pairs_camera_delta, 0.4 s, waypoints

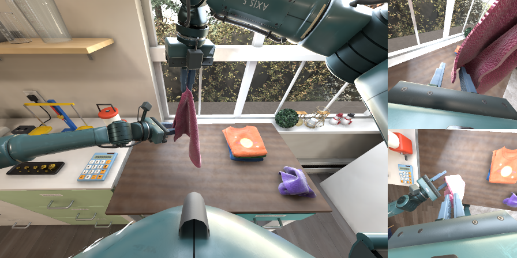R -22 -123 385, -13 64 76, 94 -16 30, 8. L -76 -6 535, 69 -9 72, 66 51 -56, 34. Base. Head 0 43. Camera 1378, 0 -73 -68

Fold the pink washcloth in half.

R: position x=+0 y=+0 z=+0 grip=+1 | L: position x=+1 y=-1 z=+1 rotation rx=+0.5 ry=+0.0 rz=+0.0 grip=-16 | base forward=+0 left=+0 turn_left=+0.0
